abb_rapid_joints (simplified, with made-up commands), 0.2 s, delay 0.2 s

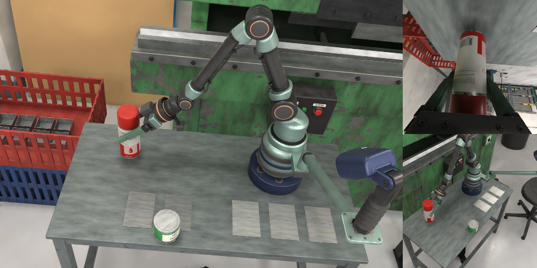R joints 2 20 134 -24 0, 482 -20 119, 76 -3 -64, 4 100 0, 65. Camera 294 854 1013, -4 -70 -71, -100 -4 9
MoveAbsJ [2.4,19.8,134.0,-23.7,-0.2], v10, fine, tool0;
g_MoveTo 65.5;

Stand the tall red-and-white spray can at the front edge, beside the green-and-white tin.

MoveAbsJ [-6.2,17.9,135.0,-22.7,-0.1], v300, fine, tool0;
g_MoveTo 57.0;
